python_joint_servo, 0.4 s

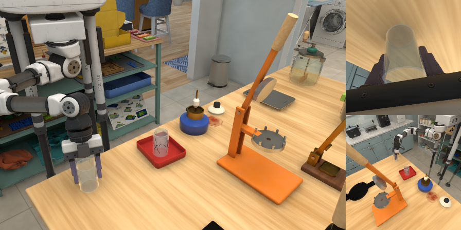R joints 61 90 -82 112 -104 86 -124, 773 -47 949, 34 -3 -94, 9 100 0, 58. Torso joints 629. Camera 1431 -127 1565, -74 41 -53, 46 89 4
arm.servo_j([1.059, 1.564, -1.435, 1.951, -1.814, 1.504, -2.161])
arm.gripper.move(0.058)
torso.move(0.629)

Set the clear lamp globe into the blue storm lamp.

arm.servo_j([1.041, 1.640, -1.336, 1.920, -1.691, 1.560, -2.230])
arm.gripper.move(0.055)
